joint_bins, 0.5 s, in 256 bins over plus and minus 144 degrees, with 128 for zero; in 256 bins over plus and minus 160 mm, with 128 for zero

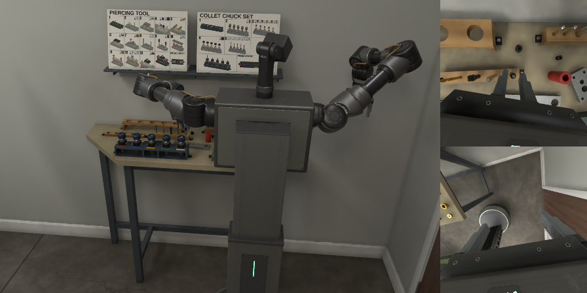R joints -32 131 31 111 -69 28 138, 453 -443 289, 0 0 -100, 0 -100 0, 110. L joints 93 50 -114 82 -45 -3 -71, 653 411 79, 40 -11 -91, -25 -97 0, 24. Torso joints 835. Base. Camera -1379 35 1032, 88 8 -46, 10 -100 1

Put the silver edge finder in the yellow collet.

128 128 128 128 128 128 128 255 127 127 127 126 130 129 128 55 128 128 128 128
